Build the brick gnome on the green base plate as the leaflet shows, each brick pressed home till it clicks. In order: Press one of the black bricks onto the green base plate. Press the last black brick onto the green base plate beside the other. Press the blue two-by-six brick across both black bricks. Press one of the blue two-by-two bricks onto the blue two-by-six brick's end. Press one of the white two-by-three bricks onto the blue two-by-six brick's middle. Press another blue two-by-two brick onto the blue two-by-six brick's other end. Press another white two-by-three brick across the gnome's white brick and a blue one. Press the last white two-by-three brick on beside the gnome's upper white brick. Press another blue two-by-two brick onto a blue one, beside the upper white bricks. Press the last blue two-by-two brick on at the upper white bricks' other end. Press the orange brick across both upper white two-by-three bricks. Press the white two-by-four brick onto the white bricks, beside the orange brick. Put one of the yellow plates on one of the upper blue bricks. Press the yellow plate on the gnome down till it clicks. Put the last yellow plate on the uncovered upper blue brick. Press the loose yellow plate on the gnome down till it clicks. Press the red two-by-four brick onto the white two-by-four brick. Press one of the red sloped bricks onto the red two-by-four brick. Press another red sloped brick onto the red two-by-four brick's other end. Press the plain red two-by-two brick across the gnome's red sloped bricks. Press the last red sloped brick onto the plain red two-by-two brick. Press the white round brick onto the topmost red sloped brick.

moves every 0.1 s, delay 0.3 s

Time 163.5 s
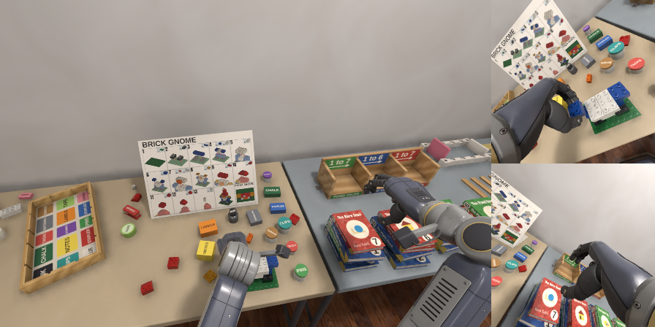C540 R580610345493590543486456589059t515510624i524583625m507584625r490540566l479539560e557635265 L497662336500600500519500402027t514475624i524434626m506433625r490457556l478458551e475631239

L500504499
L499502499
L499502499
hold
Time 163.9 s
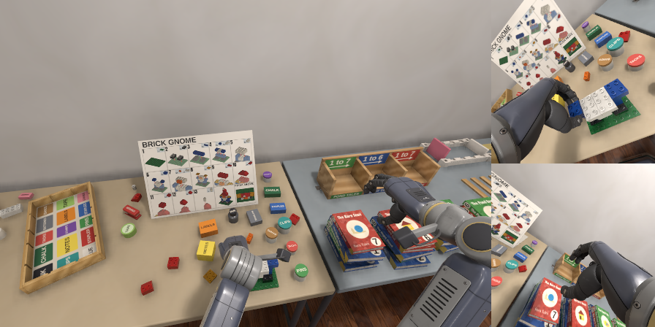C540 R580610345493590543486456589059t515510624i524583625m507584625r490540566l479539560e557635265 L498666336500600500520500402027t514475624i524434626m506433625r490457556l478458551e474631238

hold
hold
L500504498t503472491i497516495m500513496r500500501l501500501
L500508498t505461484i497522492m500518493
L500510497499501500500t505461483i497523491m500519492
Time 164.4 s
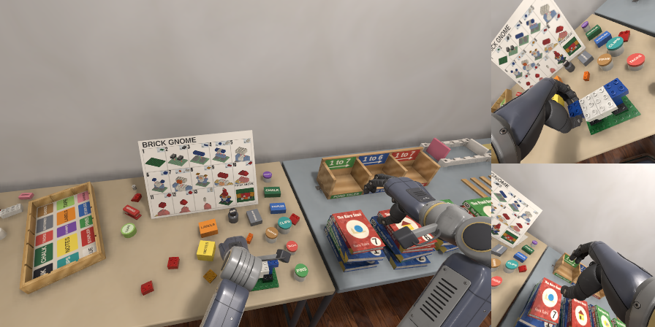C540 R580610345493590544486456589059t515510624i524583625m507584625r490540566l479539560e557635265 L498667337501600501520500402027t514475624i524434626m506433625r490457556l478458551e474631238

L501510497t505460483m499518492r500500499
L501510497498500500500l500500499
R500500500 Li497521492
hold
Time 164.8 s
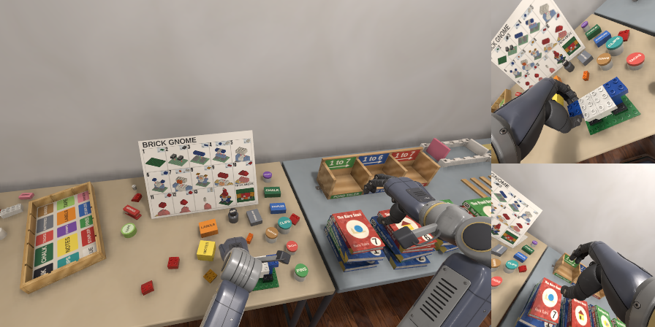C540 R580610346493590544486456589059t515510624i524583625m507584625r490540566l479539560e557635265 L498668337501600501519501402025t514474624i524435625m507434625r490457557l478458552e474632239

hold
hold
Rt500508500i499491500m500492500 L499505498499501500500t503479494i499511497m499510497
Rt500512500i499488500m500488500 L499500499500500500500t500501500i500501500m500501500
Rt500512500i500489500m500488500 L499500499t500501500i500499500m500499500
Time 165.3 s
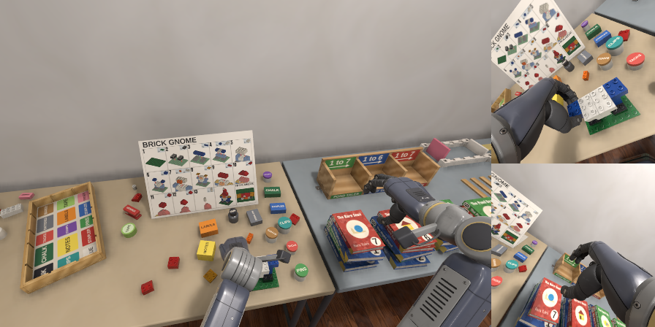C540 R580610346493590544486456589059t515510624i524583625m507584625r490540566l479539560e557635265 L498668337501600500520500402025t513474624i524435625m506434625r490457556l478458551e474631239

Rt500504500i500498500m500498500 Lt500502500i500497500m500497500
Rt501516496i499492498m500493498r500500498l500500498 L499500498t500502500i500496500m500496500
R498500498t500500499i500499500m500499500r499500500l500499500 L499498498t500507500i500492500m500492500r500501502l500501501
R490506501499498500500t501511498i500493499m500493499r500500499l500500499 L499489499t501505500m500494500r500503503l501502505
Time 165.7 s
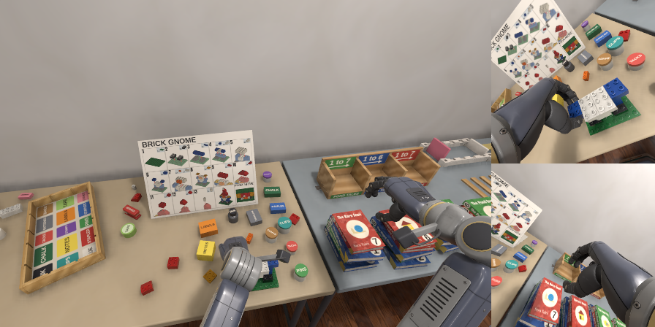C540 R580610345493590543486456589035t515521625i524572625m506572625r490540566l479539560e557634265 L498667337501600500520500402030t514477624i524433626m506432625r490457556l478458551e474631238

R480514505498495500500t499495502i501502501m500502501r500500501l500500501 L498479500t501503500m500497500r500502506l500501504
R470522509496491499500t500506499i500497499m500497499r500500499l500500499 L494470501502501500500t501500500r500501504l500501503
R463527512495488498500t499494501i500503501m500503501r500500501l500500501 L488465502504501501500t501499500l500501504e505498501
R459530513494486498500 L480462504507500501500r500500502l501501504e502499500
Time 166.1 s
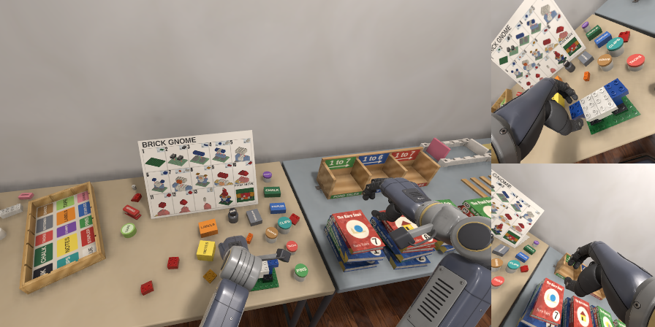C540 R578612346492590542484457589022t516530623i523567625m507567624r490540565l479539559e557635264 L498665336501600500520500402042t514482624i524426626m506425625r490459558l478460554e474631239

R458531513494485498500m500502501 L475460506509500502500
R459530512494484497500i500501500 L471461506510501502500r500500502
R460529512494483497500 L470461506511501502500r500500502l500500501
R461528512494483496500 L470461506512501502500r500500502
